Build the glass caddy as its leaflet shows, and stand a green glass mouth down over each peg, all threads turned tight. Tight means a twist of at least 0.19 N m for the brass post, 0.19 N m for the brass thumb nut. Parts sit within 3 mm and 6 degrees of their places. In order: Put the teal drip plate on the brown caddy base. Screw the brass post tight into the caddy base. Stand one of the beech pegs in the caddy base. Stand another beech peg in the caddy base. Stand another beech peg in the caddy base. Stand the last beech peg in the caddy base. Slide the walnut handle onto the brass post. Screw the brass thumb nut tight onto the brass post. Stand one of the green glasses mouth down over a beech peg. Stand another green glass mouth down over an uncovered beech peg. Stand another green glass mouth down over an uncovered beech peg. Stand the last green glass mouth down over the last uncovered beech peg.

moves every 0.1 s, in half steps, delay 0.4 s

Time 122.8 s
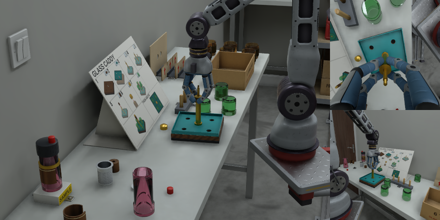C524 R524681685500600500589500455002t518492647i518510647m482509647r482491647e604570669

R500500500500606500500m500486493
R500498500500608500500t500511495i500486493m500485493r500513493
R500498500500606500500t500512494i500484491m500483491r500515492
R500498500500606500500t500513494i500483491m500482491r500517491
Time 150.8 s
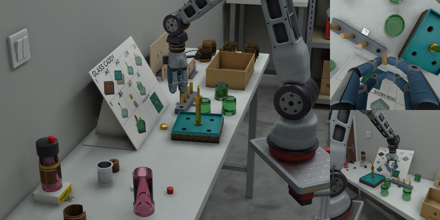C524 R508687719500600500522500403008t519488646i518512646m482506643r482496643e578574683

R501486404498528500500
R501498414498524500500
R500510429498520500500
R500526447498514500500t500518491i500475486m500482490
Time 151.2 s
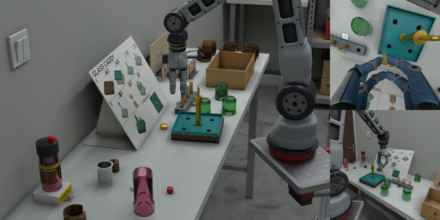C524 R507680698500600501501501400007t519488646i518512646m482506643r482496643e586572675

R501540463498512498500
R500546480
R500542492500504500500
R500524498
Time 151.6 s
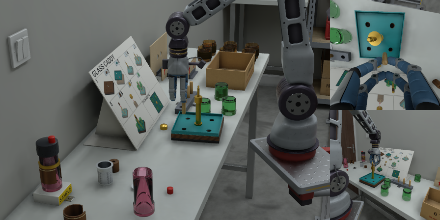C524 R507681681499600501484501401007t519488646i518512646m482506643r482496643e590571671

R500508500
hold
hold
hold
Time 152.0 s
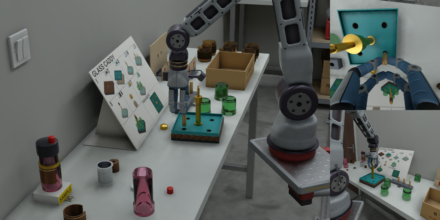C524 R508690677500600501480501402007t519488646i518512646m482506643r482496643e585572670

R498504500
R498508500
R498510500
R500510500
R500510500
R500510500
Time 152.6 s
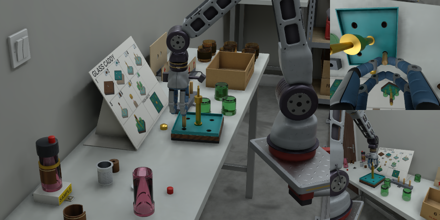C524 R507690677500600500480500402007t519488646i518512646m482506643r482496643e584572670

R500510500
R500510500
R500510500
R500510502
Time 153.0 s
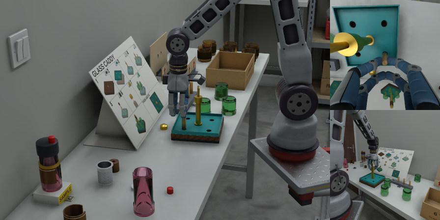C524 R507692677500600500480500402007t519488646i518512646m482506643r482496643e583572670

R500510502
R500508500
hold
R502502500
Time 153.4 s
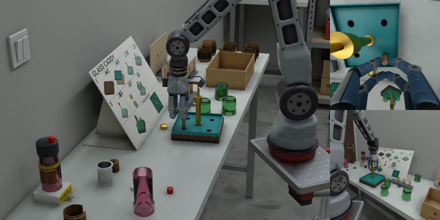C524 R507695677500600500480500402007t519488646i518512646m482506643r482496643e581573671

hold
hold
Rt500513494i500482491m500486493r500514492
Rt500504498i500494498m500496498r500504498
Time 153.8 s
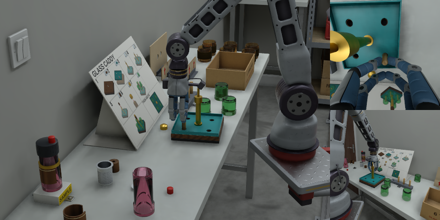C524 R507696677500600500480500402007t519488646i518512646m482506643r482496643e580573671

Rt500499500i500500501m500501500r500499500
Ri500501500
Rt500499500
Ri500500499m500501500r500499500
Rt500497500i500502500m500503500r500497500
Rt500493500i500507500m500508501r500490501
Rt500493500i500507500m500509502r500488502
Rt500496500i500505500m500509502r500490502
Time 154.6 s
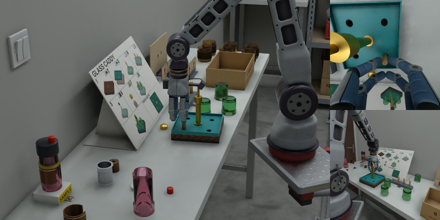C524 R508696677500600500480500402012t519486646i518514646m482508644r482494644e580573671

Rr500494501
Rm500504501r500496501
R500494500
R500478500
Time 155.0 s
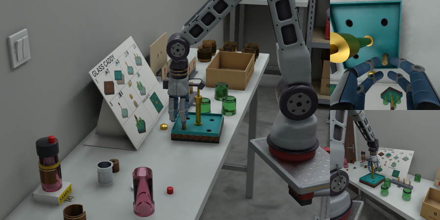C524 R508696677500600500480500402023t519480646i518519646m482514645r482486645e580573671

R499460504
R500452518500496500500
R502456538500490500500
R506468568500484500500
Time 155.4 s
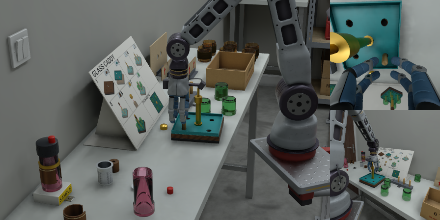C524 R508696677500600500480500402026t519479646i518521646m482520646r482480646e581573671

R506478593500478500500
R505490607500474500500
R506496609500472500500
R506502609502472500500
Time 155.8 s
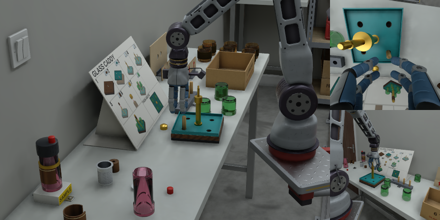C524 R508687681500600500483500401026t519479646i518521646m482521646r482479646e586572671

R506504609502472500500
R506508611502472500500
R507510607502474500500
R507512595502480500500
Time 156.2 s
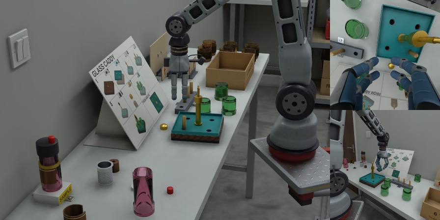C524 R509684703500600499501499400026t519479646i518521646m482521646r482479646e586572676

R504514579502484500500
R502522553
R501528526502496500500
R502520508
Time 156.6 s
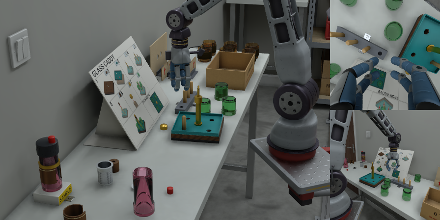C524 R511685726500600499521499402026t519479646i518521646m482521646r482479646e580574684

hold
hold
R498502500
R498514500
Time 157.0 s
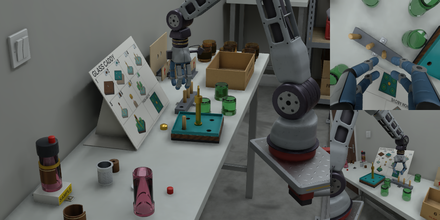C524 R511690738500600500529500404026t519479646i518521646m482521646r482479646e576576690

R496526499
R498532498
R500530500
R500518500
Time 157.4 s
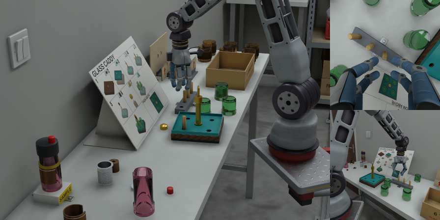C524 R512691738500600500529500404026t519479646i518521646m482521646r482479646e575577691

R500506500
hold
hold
Rt500503500i500497500m500497500r500503500
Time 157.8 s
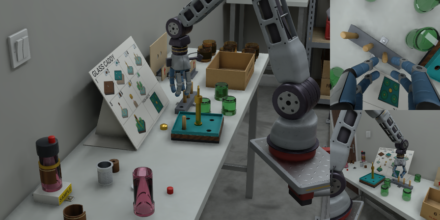C524 R511697738500600500529500404026t519479646i518521646m482521646r482479646e572578693

Rt500506500i500494500m500494500r500507500
Rt500509500i500491500m500491500r500510500
Rt500502500i500497499m500496499r500504499
Rt500511496i500484494m500484494r500516494
Rt500499500i500498500m500499500r500502500
Rt500501500i500499500m500499500r500501500
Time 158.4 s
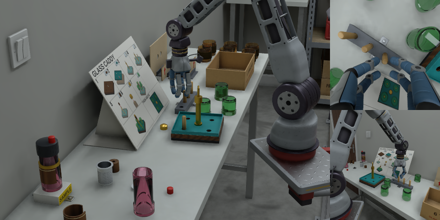C524 R511698738500600500529500404018t519483646i518518646m482517646r482483647e572578693

Rt500511495i500484493m500489495r500511495
Rt500522489i500470483m500473484r500526484
Rt500526485i500466478m500470480r500530479
R500490500t500524486i500467479r500528481
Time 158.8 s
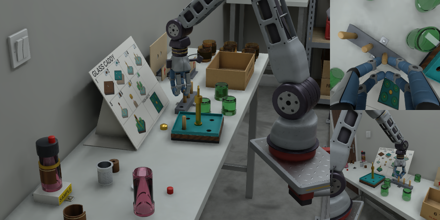C524 R511698738500600500529500404011t519486646i518513646m482509645r482492645e572578693

R500472500t500525487i500466479m500472482
R500458490500506502500r500528482
R500454471500516500500
R501458447500528500500
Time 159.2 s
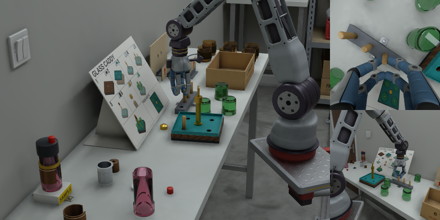C524 R511698738500600500529500404007t519488645i518511645m482505643r482495643e572578693

R503462422500540500500
R503468405498548500500t500523487i500467480m500473483r500527483
R503472402498550500500
R503480404498540500500t500523488i500468481m500474484r500526484
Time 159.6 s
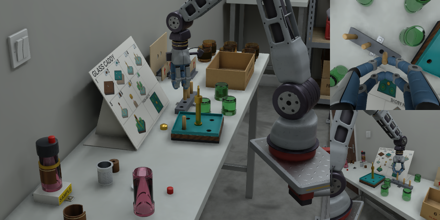C524 R511689734500600500521500402007t519489645i518512645m482505643r482495643e576576689

R502490410500524498500
R501504424500512498500
R503520442498504500500
R501532463t500522488i500469482m500475485r500525484
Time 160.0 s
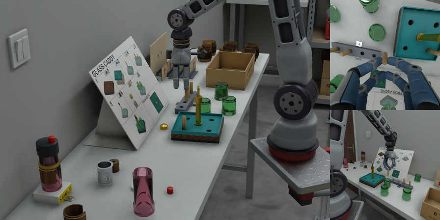C524 R511682714499600501487501401007t519488645i518512645m482505643r482495643e585572679

R498540482
R501534494
R500518500
hold
